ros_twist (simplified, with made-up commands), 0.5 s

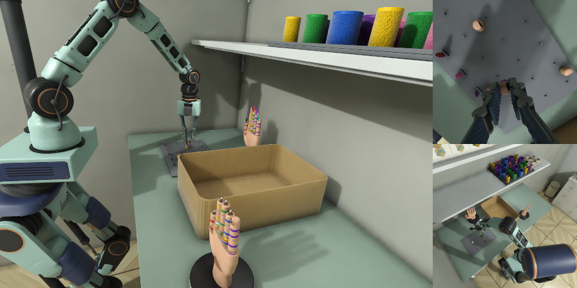R 457 256 103, 0 0 -100, 98 -21 0, 17. Base. Camera 377 -792 531, 18 90 -39, 98 -17 6

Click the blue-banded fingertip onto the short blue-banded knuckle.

twist: {linear: {x: -0.012, y: -0.186, z: 0.117}, angular: {x: 0.00, y: 0.01, z: 1.20}}
gripper: {position: 0.000}
cmd_vel: {linear: {x: 0.000, y: 0.000}, angular: {z: 0.000}}
